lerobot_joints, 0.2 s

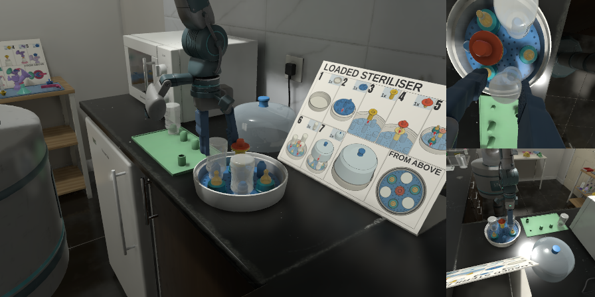R joints 5 47 113 -1 20 -74, 523 -46 100, 0 -1 -100, -93 36 0, 59. Torso joints 414. Camera -10 -641 458, 64 65 -41, 71 -70 -1
{"j1.pos": 5.2, "j2.pos": 47.0, "j3.pos": 112.6, "j4.pos": -0.9, "j5.pos": 20.4, "j6.pos": -73.5, "grip.pos": 66, "t1.pos": 413.9}

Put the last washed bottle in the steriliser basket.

{"j1.pos": 5.3, "j2.pos": 46.6, "j3.pos": 112.7, "j4.pos": -0.8, "j5.pos": 20.7, "j6.pos": -73.7, "grip.pos": 66, "t1.pos": 413.9}
